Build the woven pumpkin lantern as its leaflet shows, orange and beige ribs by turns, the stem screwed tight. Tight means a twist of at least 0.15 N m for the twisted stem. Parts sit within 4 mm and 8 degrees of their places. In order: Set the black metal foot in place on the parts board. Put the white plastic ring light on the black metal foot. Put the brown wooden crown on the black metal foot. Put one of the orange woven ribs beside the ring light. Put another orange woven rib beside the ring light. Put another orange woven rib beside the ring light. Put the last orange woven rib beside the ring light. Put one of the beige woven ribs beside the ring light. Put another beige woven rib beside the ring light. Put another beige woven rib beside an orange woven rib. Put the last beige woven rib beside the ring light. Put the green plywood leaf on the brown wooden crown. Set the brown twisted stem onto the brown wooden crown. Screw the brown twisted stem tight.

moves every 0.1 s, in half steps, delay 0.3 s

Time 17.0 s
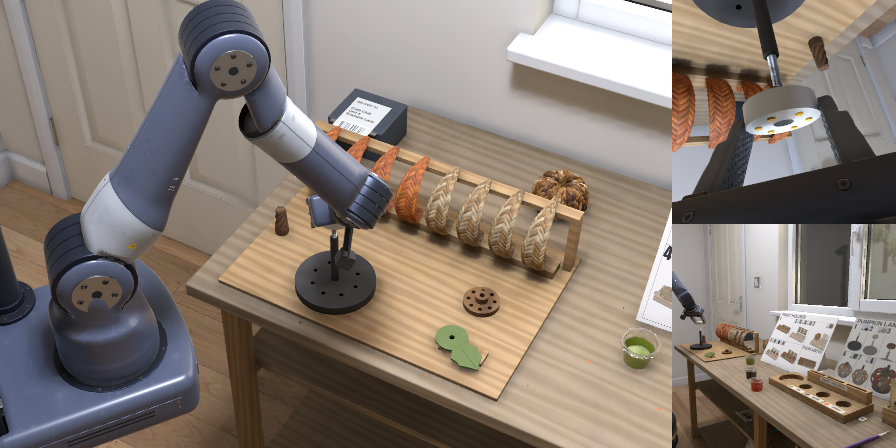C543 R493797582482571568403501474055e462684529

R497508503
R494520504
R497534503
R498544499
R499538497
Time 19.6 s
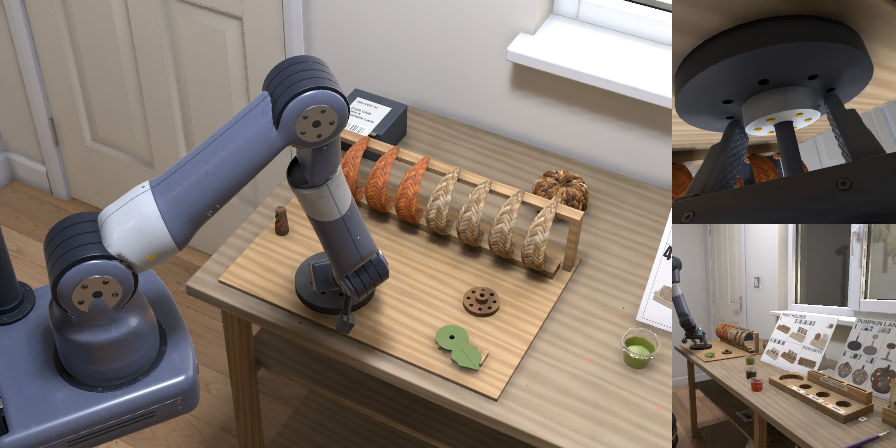C543 R492833583482570569403500474068e485710537

R512460459498494499500
R523456453493486497500
R535466461484472493500
R550484472473452488500
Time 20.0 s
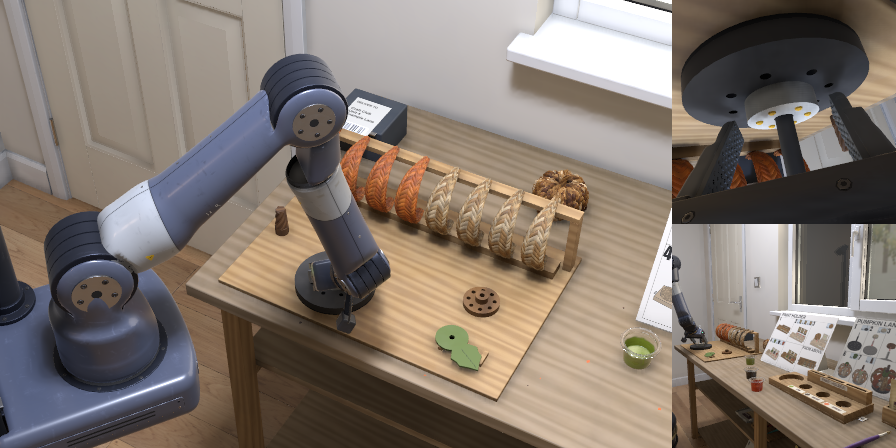C543 R493830581482571568403500474072e484707534

R566498479463434481503
R583504482460424471500
R594502481463416461500
R598500483467414457500
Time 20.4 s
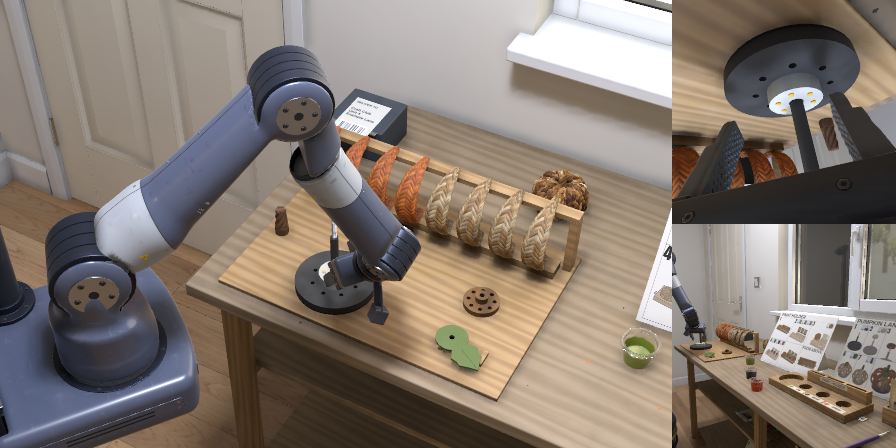C543 R501824572473579554412501453072e480701531

R601500486476416452503
R603498490484416449500
R602496493491418448500
R597494500499420449500
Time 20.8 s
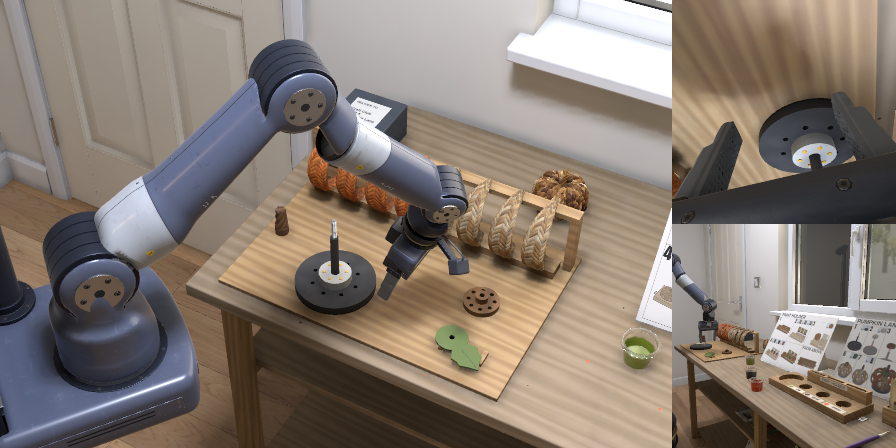C543 R520824569477596513455501411075e481705540

R576494501504434458500
R553496500507454470500
R530498501506474483500
R511498500501490492500
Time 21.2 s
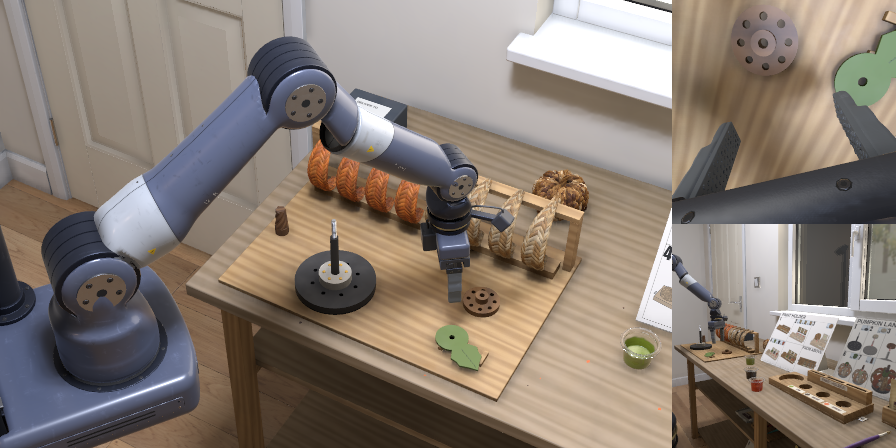C543 R543823568511599502514500401078e480706542

hold
hold
hold
hold
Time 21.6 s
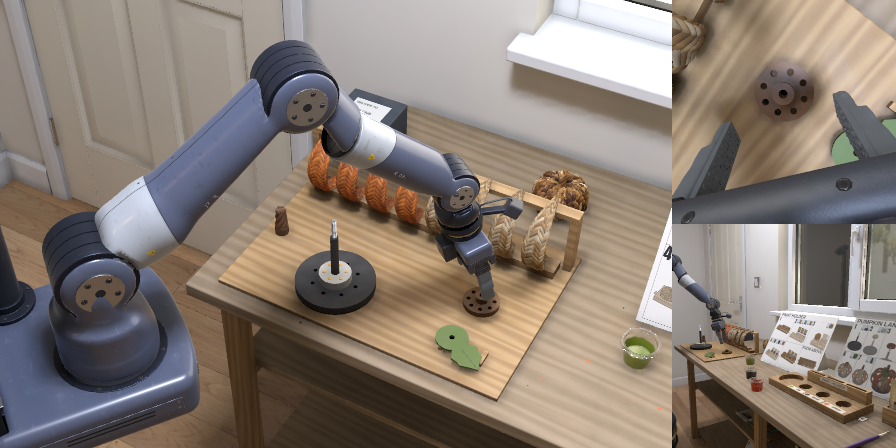C543 R551823568524597509537499407078e481706541

R499500497
R497500497
hold
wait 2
R504522502
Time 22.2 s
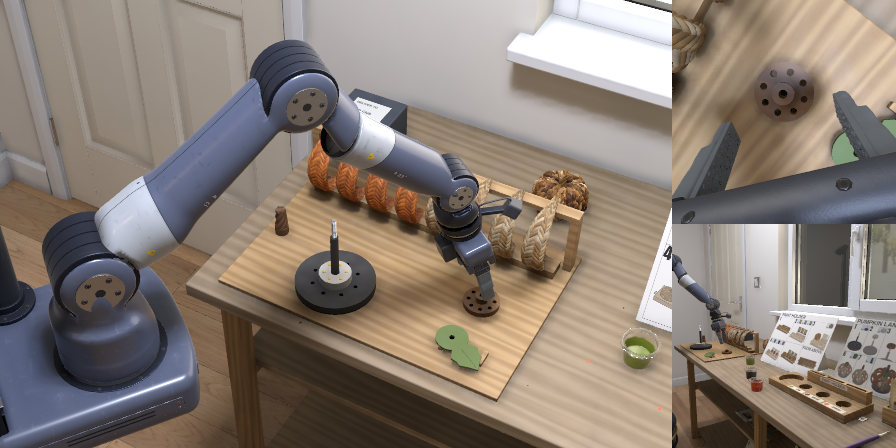C543 R551823568525596509537499407078e481706541

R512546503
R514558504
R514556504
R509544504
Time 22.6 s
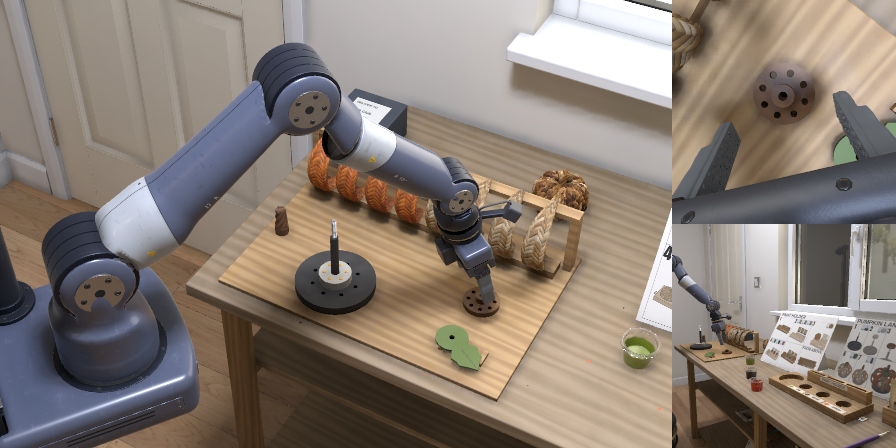C543 R551827568524597509537499407078e482708541

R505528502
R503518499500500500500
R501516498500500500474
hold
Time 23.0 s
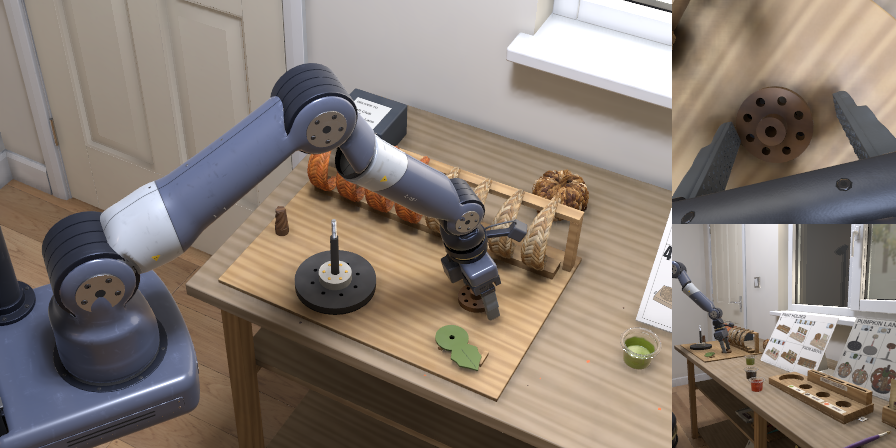C543 R554836570524597509537500407078e487717543

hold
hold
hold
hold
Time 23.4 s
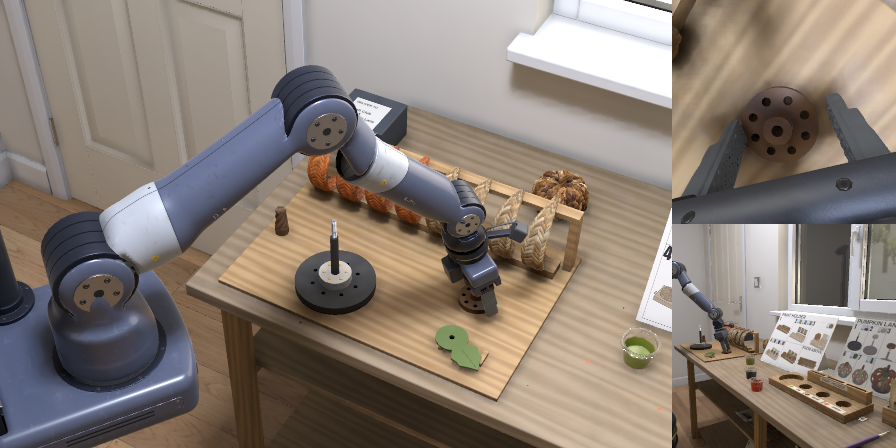C543 R554836571524596512537502407062e487718543

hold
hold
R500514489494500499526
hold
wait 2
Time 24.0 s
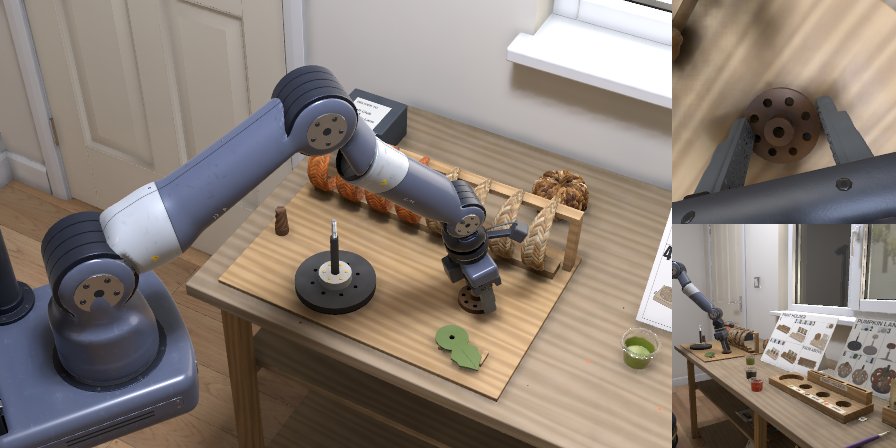C543 R554837571524596512537503407054e487718543

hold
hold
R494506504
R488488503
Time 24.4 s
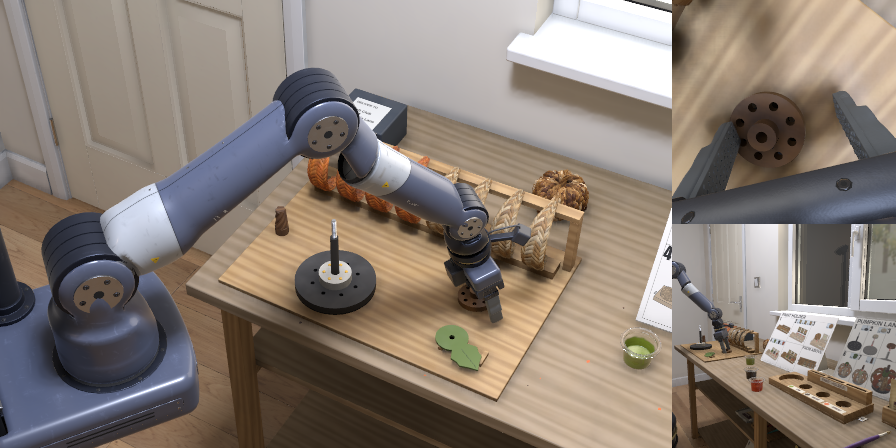C543 R555836568524596511537502407078e488718542

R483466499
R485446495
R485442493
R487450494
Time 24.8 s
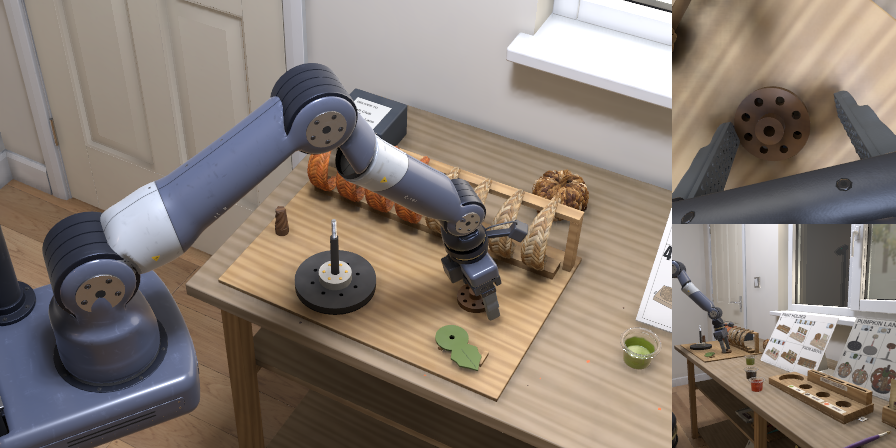C543 R553835569524597510537501407079e487716542

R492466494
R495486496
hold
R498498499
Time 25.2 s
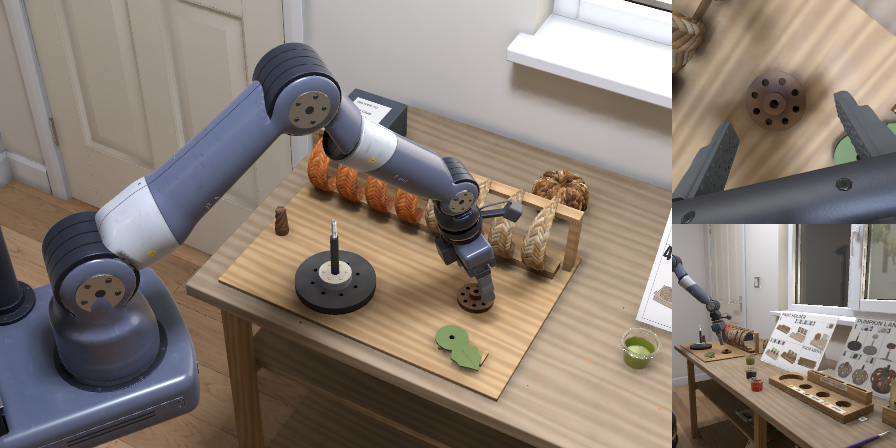C543 R551824568524596510537500407079e482707541

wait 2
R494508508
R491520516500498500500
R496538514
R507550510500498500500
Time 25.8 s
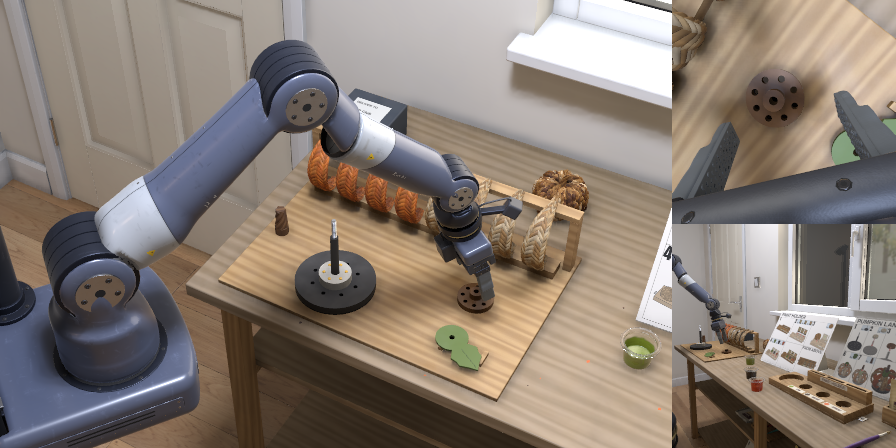C543 R550823568524597510537500407079e481706540

R510550507
R509542504
R506530501501500498500
R504520500
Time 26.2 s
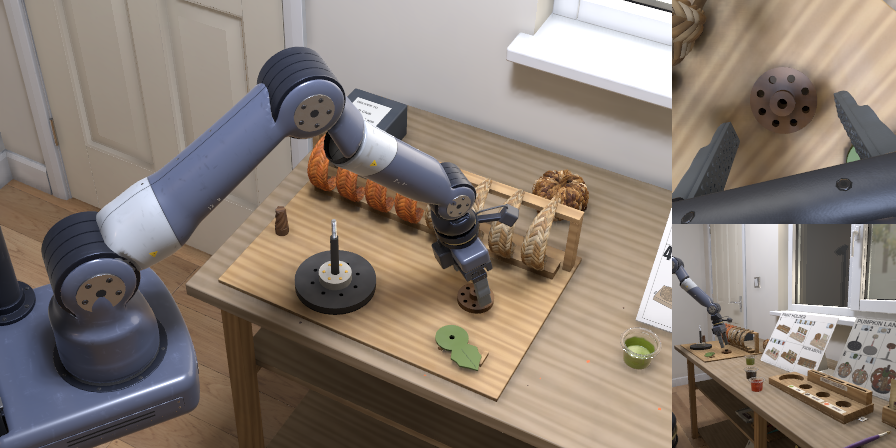C543 R550831571524597510538500408079e484712543

hold
R500500500
R498498499500500500473
hold
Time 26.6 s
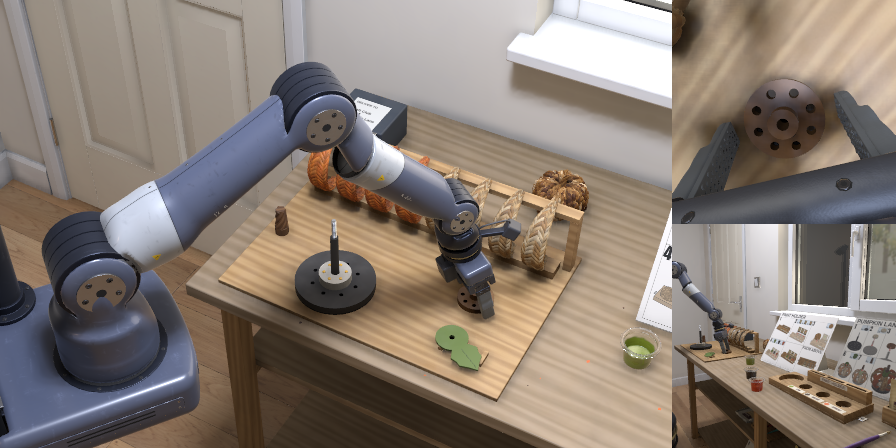C543 R552838572524597510539500408079e487718544

hold
hold
hold
hold
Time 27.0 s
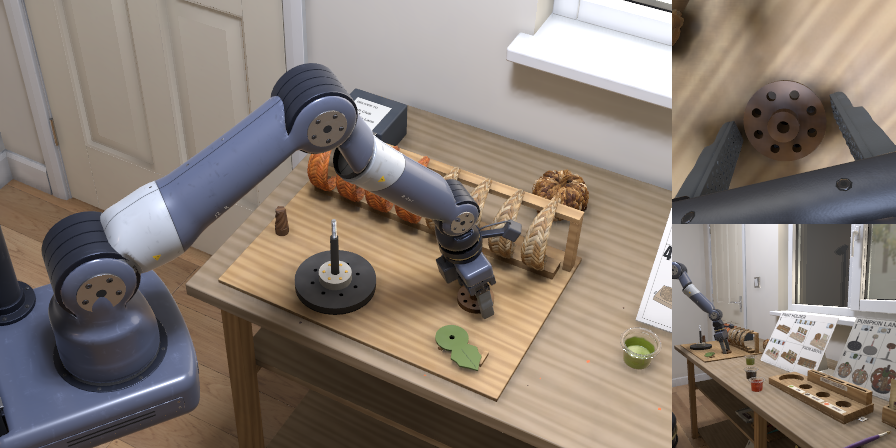C543 R552838572524597510539500408069e487718544

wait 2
R499478497
R495452496
R483426488
R471410482
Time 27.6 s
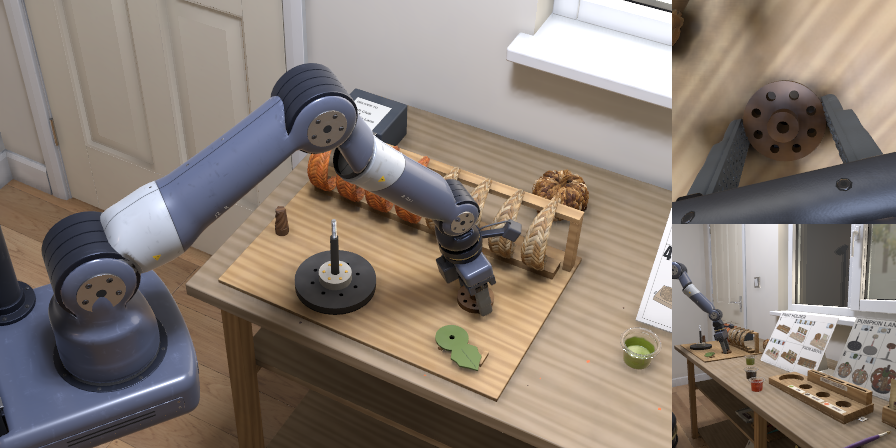C543 R552838572524597510539500408061e487718544

R455400484500504500500
R436402491500506500500
R412418506500510500500
R395436518499516502500
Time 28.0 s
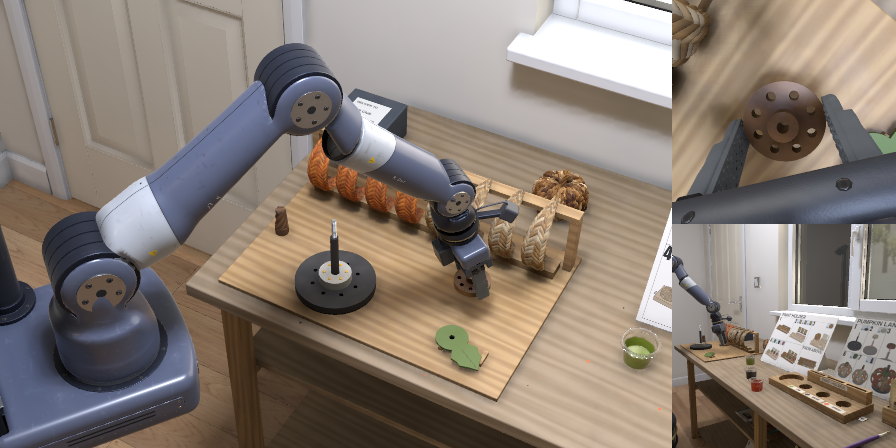C543 R549824570525596510539500408061e481706541

R386452530499520502500
R381464534499520502500
R381470536500520500500
R383470535502520501500
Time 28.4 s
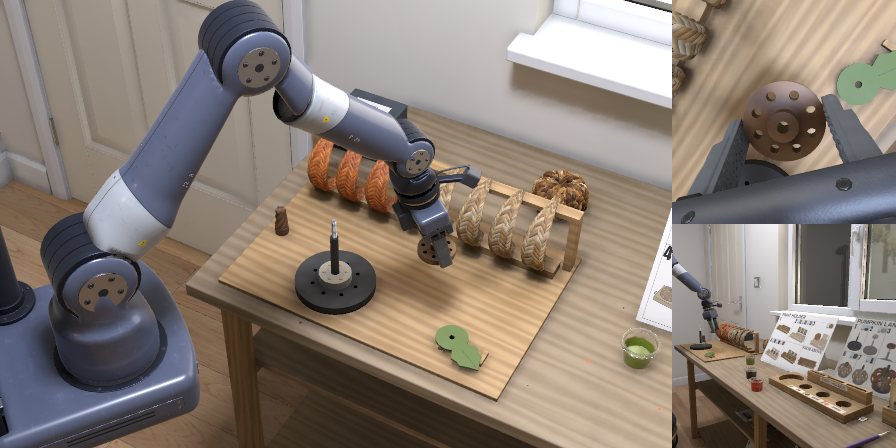C543 R531806570526596508531500405061e464689539

R398476531501516503500
R419486525499514502500
R450504515
R473518507502504501500
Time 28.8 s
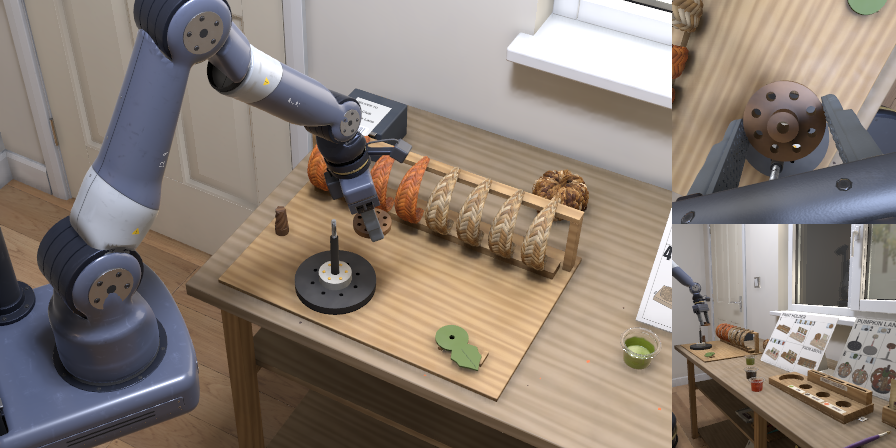C543 R505799578527596504516500401061e446678541

R490516502
hold
hold
hold
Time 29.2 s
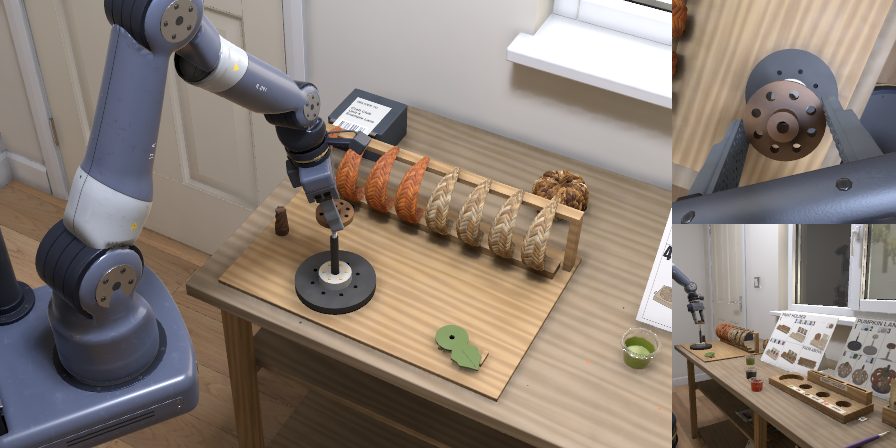C543 R493799582526596503509500400061e440677542

hold
hold
R501500498
hold
hold
R501498498
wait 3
R498502499
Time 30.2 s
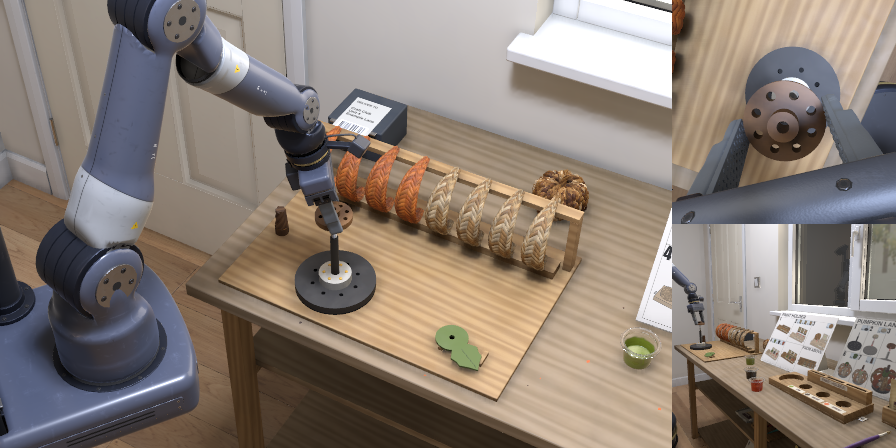C543 R493800582526596503509501400061e441677543

R498506499497500501500
R501512498
R501518498500500500500
R499522497
R499528497
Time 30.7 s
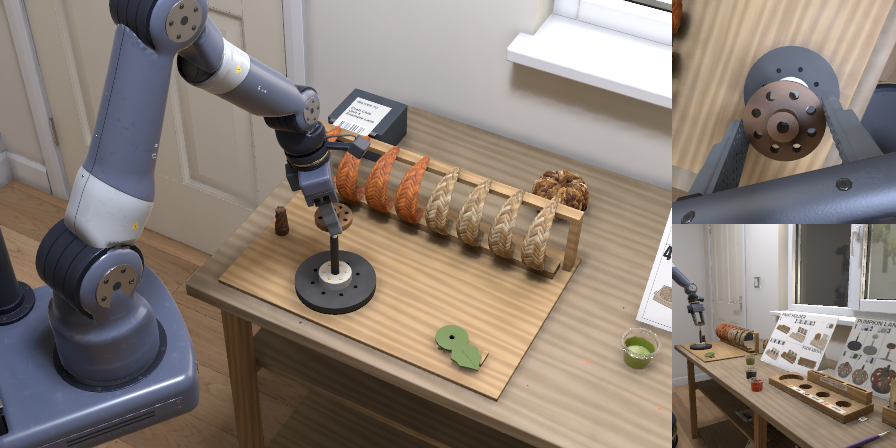C543 R493801582526597502509499400061e441677543

R500532500
R498528499
R499518497
R499508497
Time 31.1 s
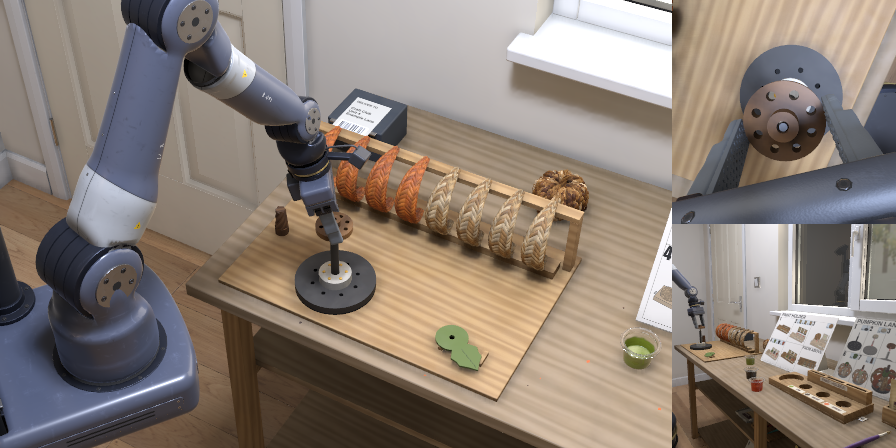C543 R493807582526597502509499400061e444680546

hold
hold
R501500498500500500515
hold
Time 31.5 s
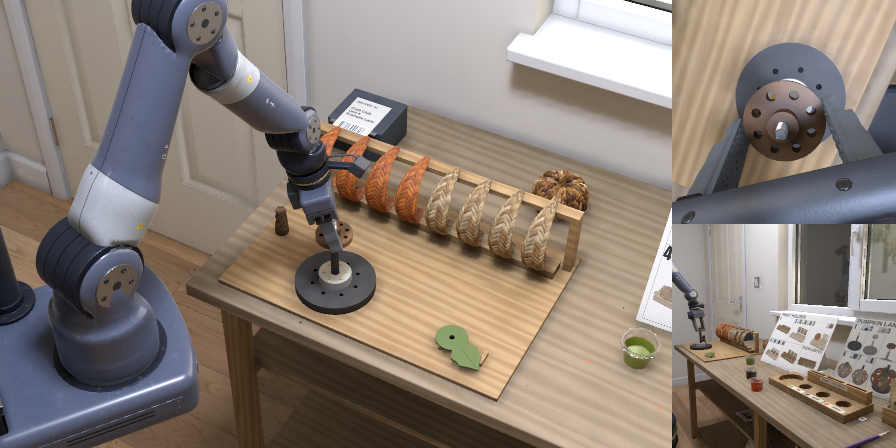C543 R493810582526597502509500400061e446682549

hold
hold
R496488498
R490468498
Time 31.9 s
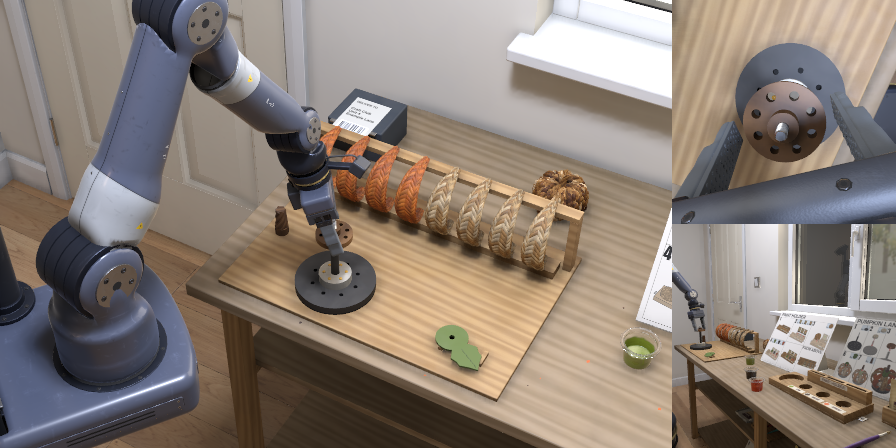C543 R493810582526597502509499400076e447682549

R488448503502496501500
R492440512501488503500
R504446530499474508491
R520456553497454512500
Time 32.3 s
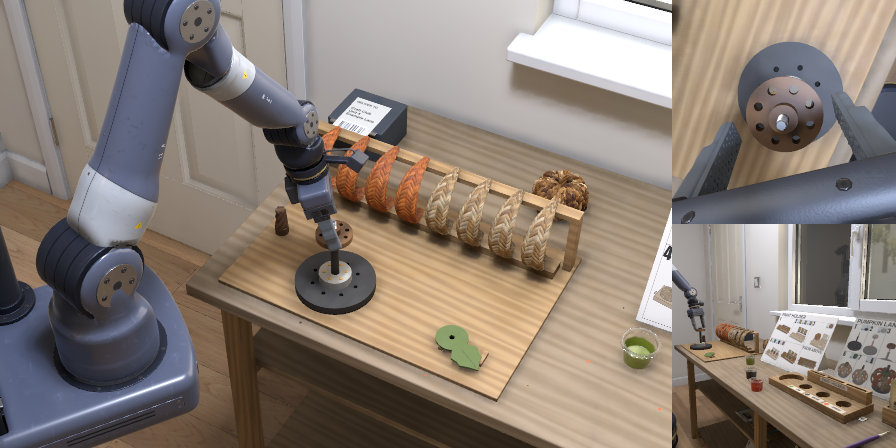C543 R492806582526597502509500400076e444680547

R536464571494436517481
R545464584491424520500
R549472590490422517492
R547492585489428515500
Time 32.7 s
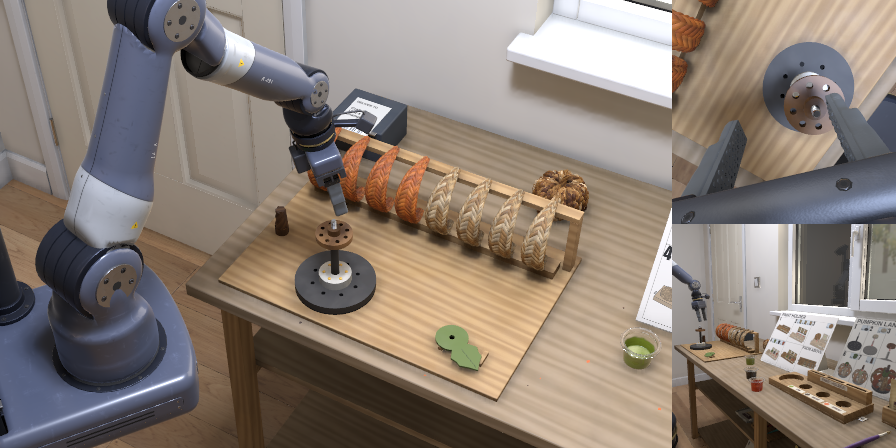C543 R494795591518598506535499406063e441677543

R544520573491444511497
R541550560493464506500
R532560545497478501500
R520550529
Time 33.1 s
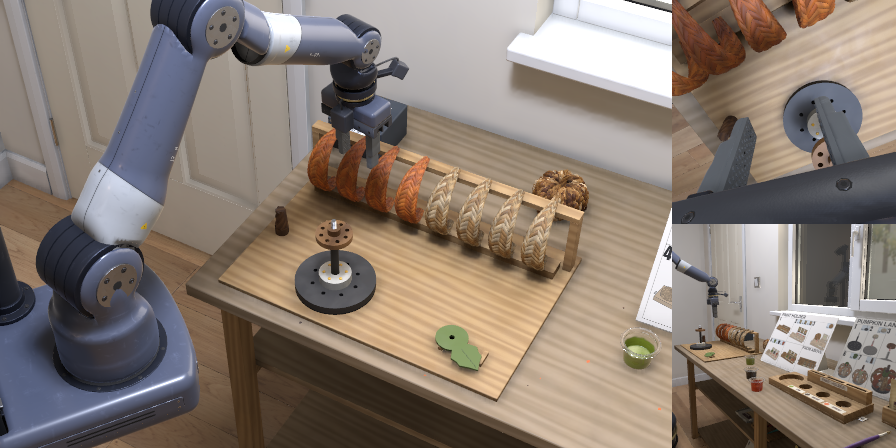C543 R504791610502600503579500438047e451687554

R510528511
R504512502
R501500498500500500500
hold
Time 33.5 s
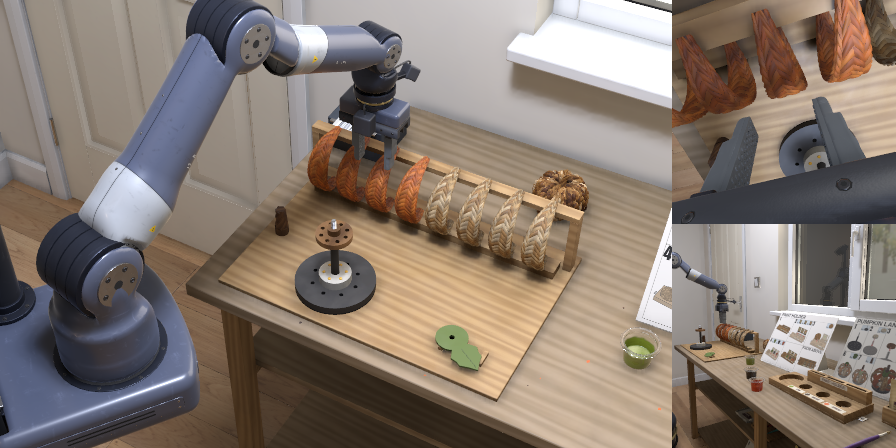C543 R510802619500600501587500450047e460700565

hold
R499518493
R499540488
R500556489
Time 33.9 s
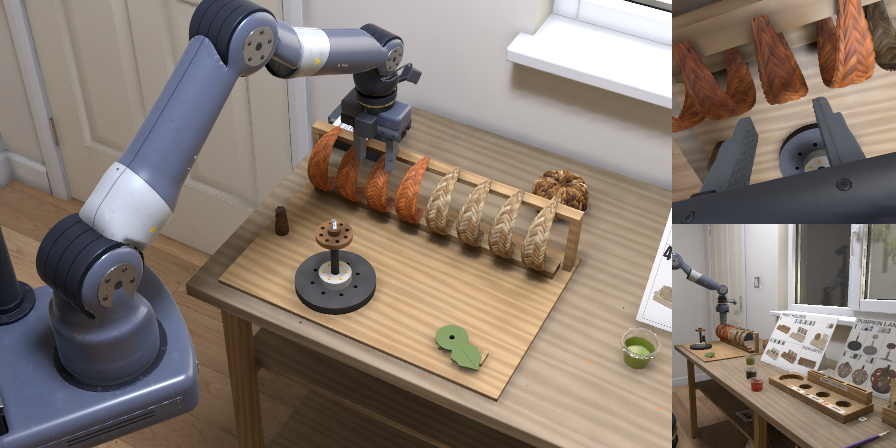C543 R510803619500600501587500450047e460702565

R501562494
R500562496
R499552497
R499538497
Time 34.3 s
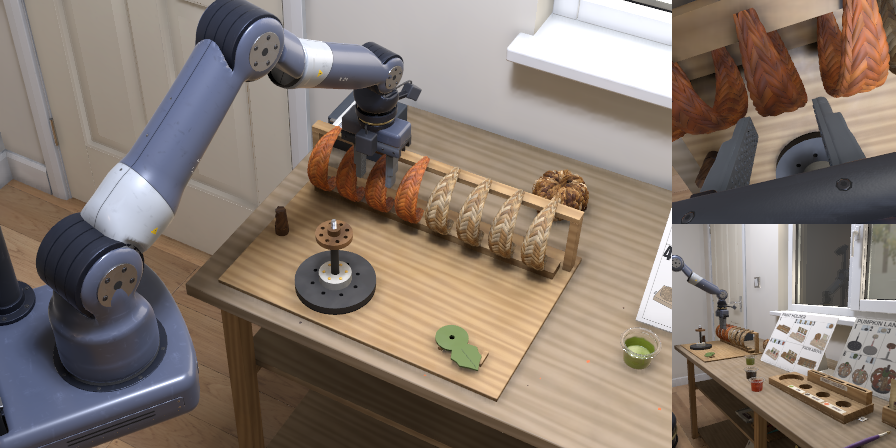C543 R510813618500600500587500450047e462705567

R498524499
R499510497
hold
hold
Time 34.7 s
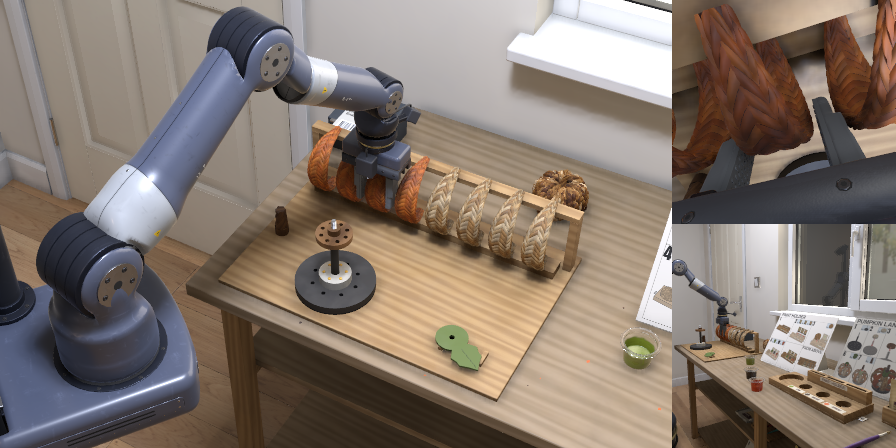C543 R510824618500600501587500450047e465711570

R498498499500500500483
hold
hold
hold
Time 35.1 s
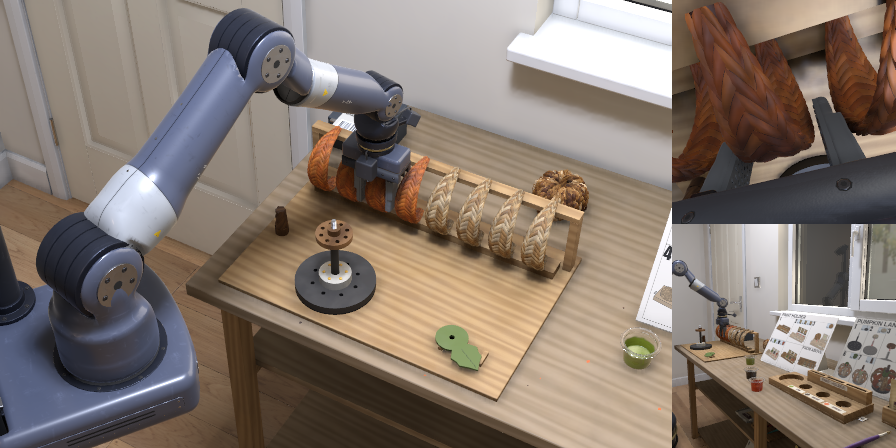C543 R510825618500600501587500450047e466712570

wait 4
R499496497
hold
hold
hold
R498482495
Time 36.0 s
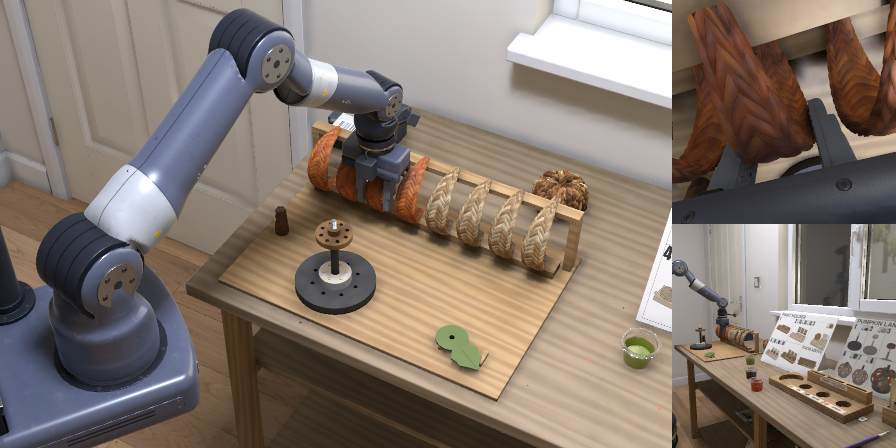C543 R510825618500600500587500450040e466712570

R495466491501502498500
R480468476500508500500
R463480461500518500500
R439488455500548500500
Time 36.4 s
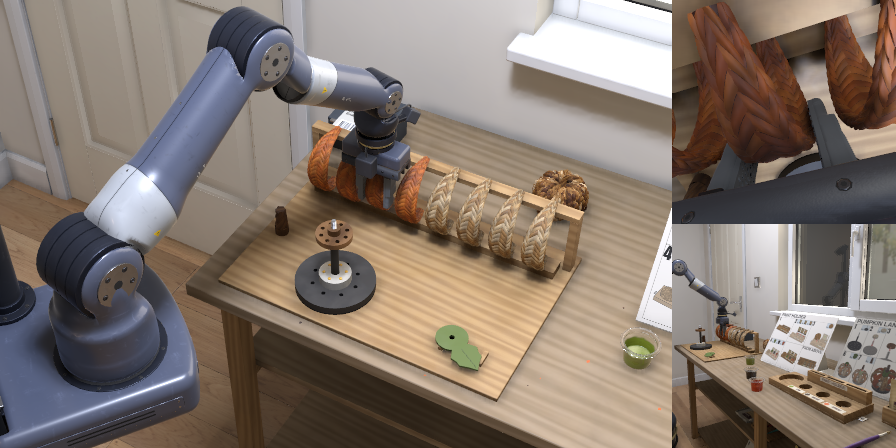C543 R510822618500600501587500450040e465711570

R417492456500578500500
R406494460500596500500
R404494465499606502500
R402494464499612502500
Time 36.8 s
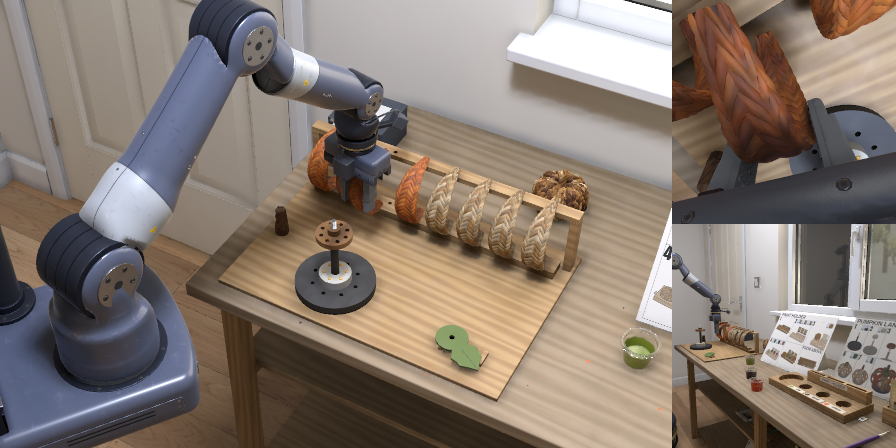C543 R500818609501600501570500428040e460702565

R406494466500606500500
R422496469502590501500
R442498472502574501500
R477500474499548502500
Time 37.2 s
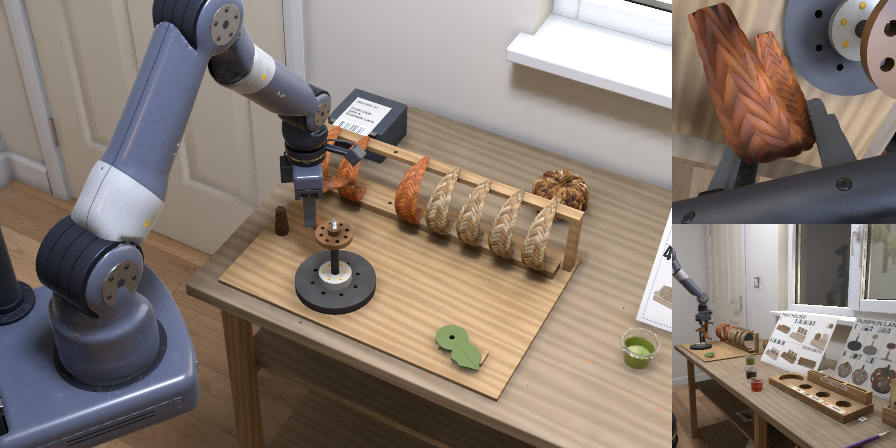C543 R479818602501600500497500400040e450692562

R500504476499526502500
R513512482500510500500
R512518488500504500500
R508514493
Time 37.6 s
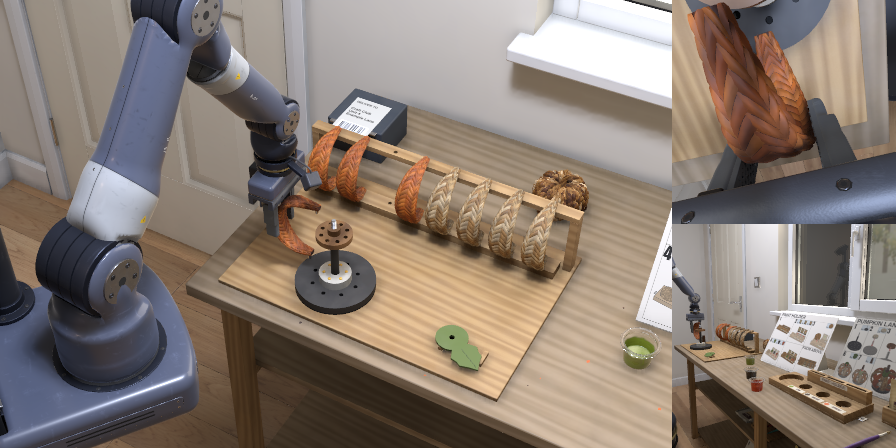C543 R469818596500600500452500412040e444687560

hold
hold
R500498500
hold
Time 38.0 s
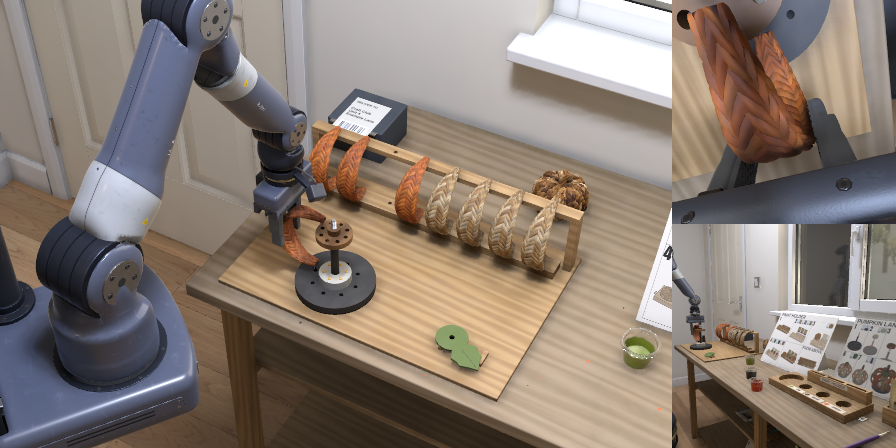C543 R472821594500600500449500414040e447689560

R501502498
R501504498501498498500
R501506498
R499506497
R499508497
R499510497
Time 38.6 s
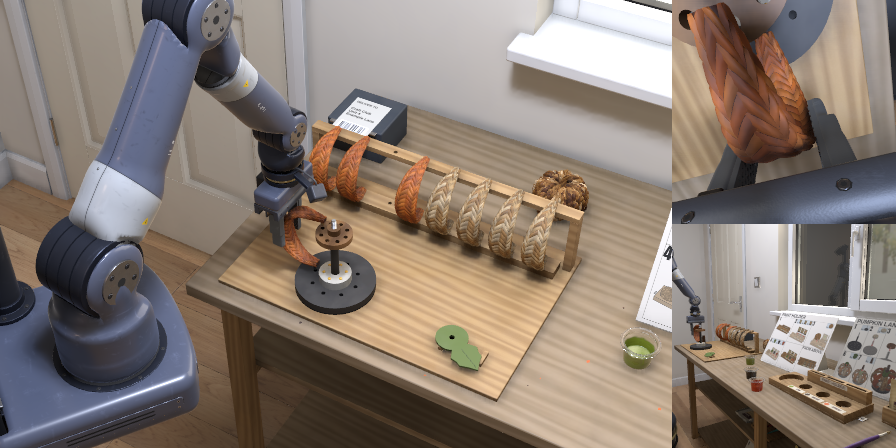C543 R472821594501600500450500414040e447689561

R501510498
R501510498
hold
hold
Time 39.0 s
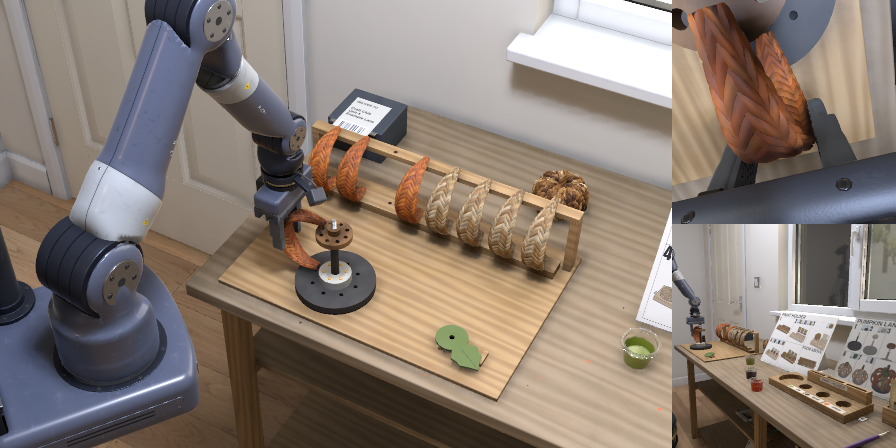C543 R472823594501600500450500414040e448690562

hold
R498498499502500501510
R498498499500500500507
R501500498500500500500
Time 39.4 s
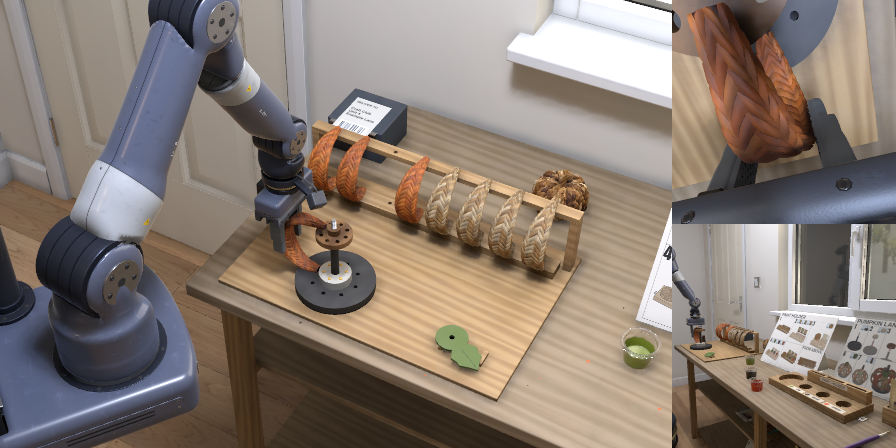C543 R472825594501600500450501414040e449691563

R501500498
R496488500
R489466504
R481442509
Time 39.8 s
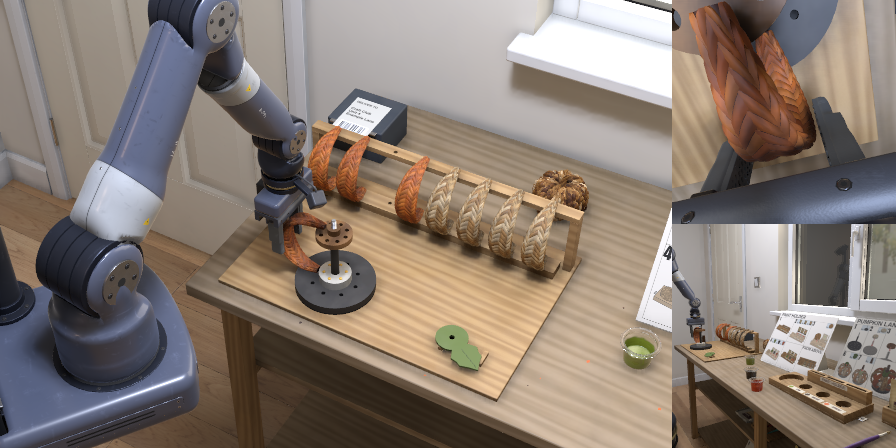C543 R472825594501600500450501414047e449691563

R474422514500498500500
R481420518500488500500
R502428521500474500500
R534448522500456500500
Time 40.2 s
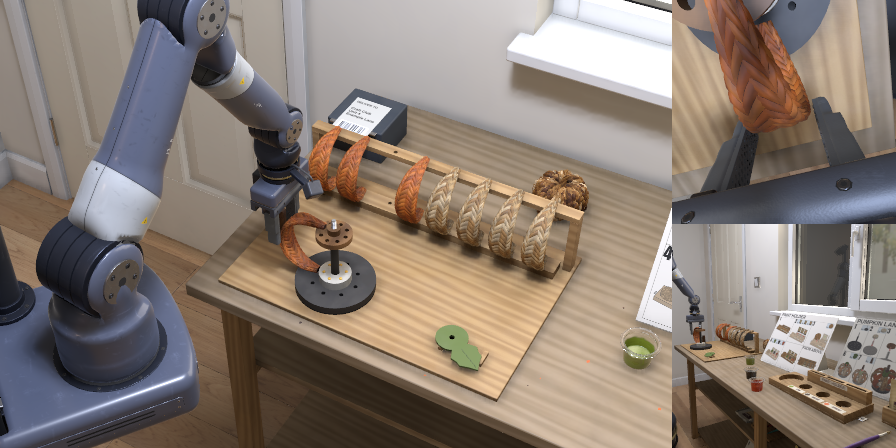C543 R470818595501600501450501414047e444687560

R572472521500438500500
R600488521499424502500
R614498521500416500500
R619504519501412498500
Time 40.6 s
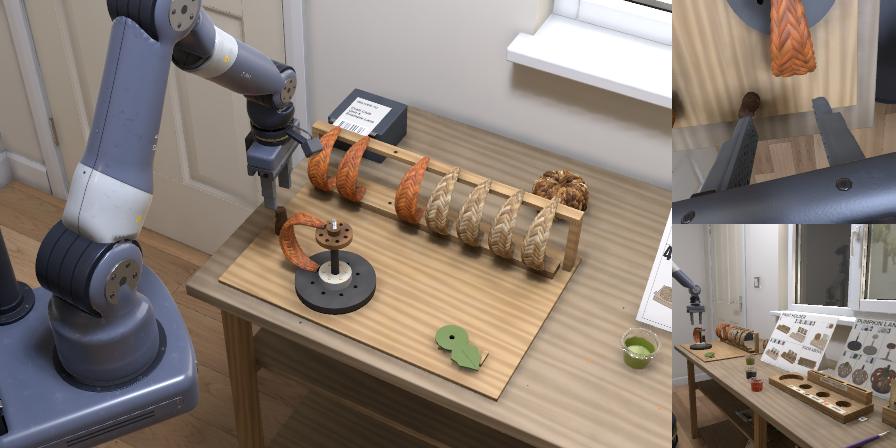C543 R470803600501600501468501405047e439681553

R622504518501410498500
R619504519501412498500
R611504517501416498500
R595502514499428497500
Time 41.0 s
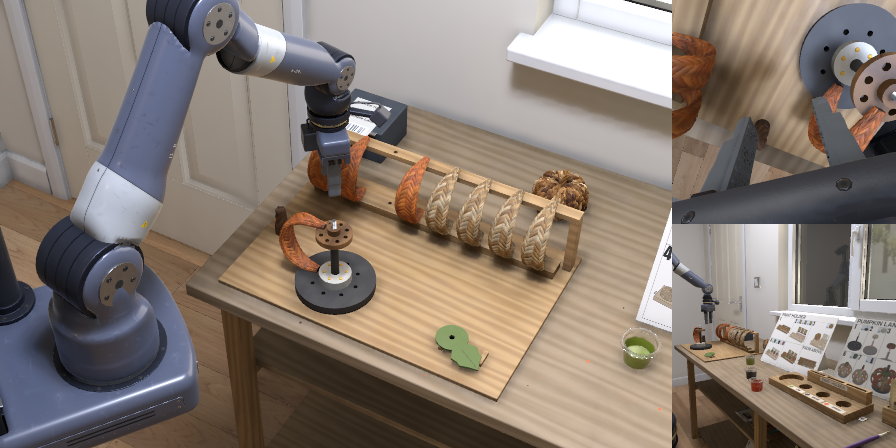C543 R494802605500600501529501404047e451689557

R567502508499452497500
R538500504501470498500
R515498500
hold
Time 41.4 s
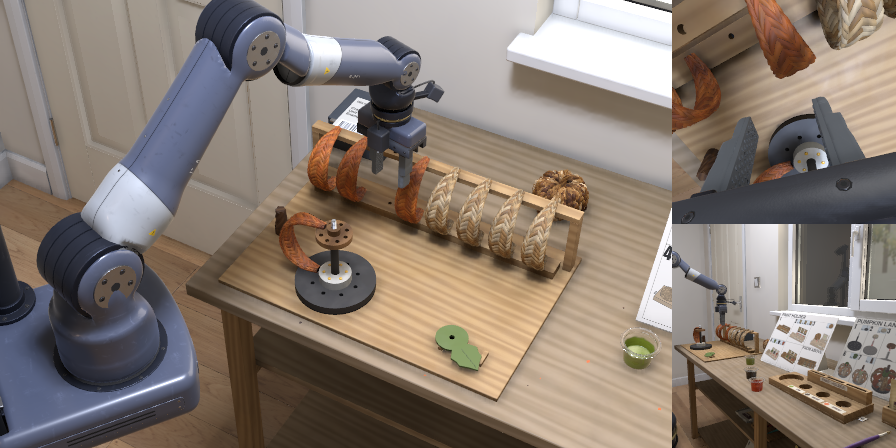C543 R518803610500600501579500439047e464701561

hold
hold
R497520497
R495542496
R495556496
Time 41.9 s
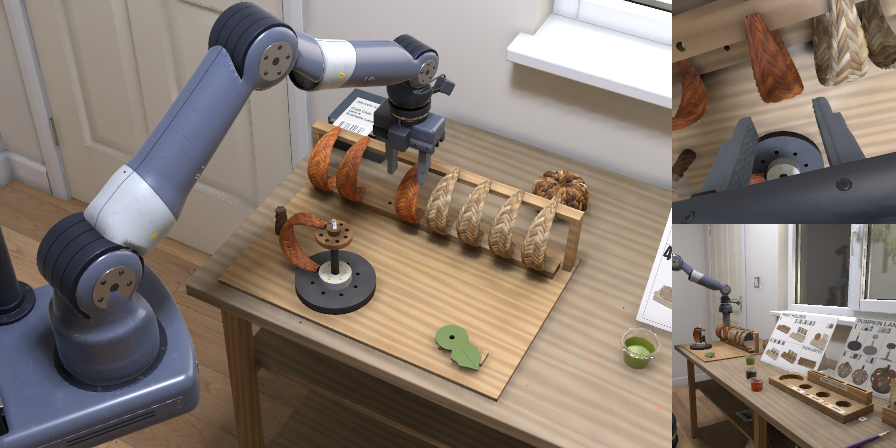C543 R524803611501600501586500450047e467704561

R497560497
R499562497
R499554497
R499538497
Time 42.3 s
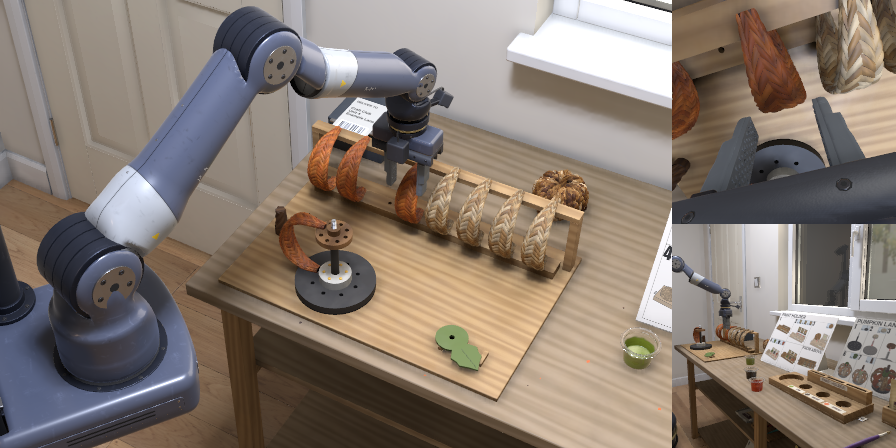C543 R523811610501600501586500450047e469707563

R499524497
R499510497
hold
hold
